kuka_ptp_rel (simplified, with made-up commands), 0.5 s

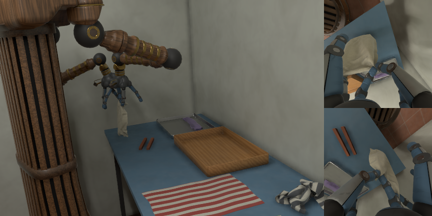R joints 10 69 -97 112 65 -86 30, 453 171 239, 2 10 -99, 29 95 10, 0, tips 0 -4 179, 115 0 177, 0 14 177, -121 0 176. L joints 94 47 -103 135 46 -92 -57, 516 305 239, 31 -14 -94, 10 99 -12, 0, tips 0 3 178, 116 0 177, 0 -15 178, -116 0 177. Torso joints 513. Base. Camera -579 -1548 725, 59 76 -26, 77 -63 -8

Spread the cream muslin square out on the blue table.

; hold
